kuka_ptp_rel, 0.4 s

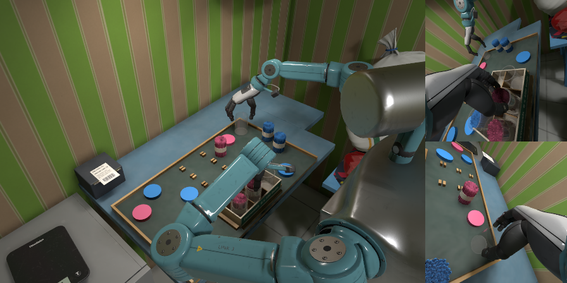R joints 97 39 -95 59 111 -51 -33, 666 -259 90, 0 0 -100, 71 71 0, 58, tips 15 10 124, 22 83 125, 4 83 125. L joints 76 26 -70 127 52 -84 47, 408 -4 114, -3 -1 -100, -71 71 1, 40, tips 15 -19 124, 21 -73 126, 4 -74 125. Torso joints 259. Base. Camera 35 558 824, 53 -55 -64, -73 -68 -2

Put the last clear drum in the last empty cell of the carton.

R: PTP_REL {A1 -0.19, A2 -0.03, A3 0.06, A4 -0.06, A5 -0.05, A6 0.12, A7 -0.07}
R: GRIP(48.2)
R: SET_thumb({thumb_x -0.2, thumb_y 6.8, thumb_z 0.0})
R: SET_index({index_x 0.0, index_y -5.2, index_z 0.0})
R: SET_middle({middle_x 0.0, middle_y -5.2, middle_z 0.0})
L: PTP_REL {A1 0.08, A2 -0.01, A3 0.08, A4 0.08, A5 0.11, A6 -0.12, A7 0.06}
L: GRIP(36.8)
L: SET_thumb({thumb_x -0.4, thumb_y 2.6, thumb_z 0.6})
L: SET_index({index_x 0.5, index_y -1.9, index_z 0.5})
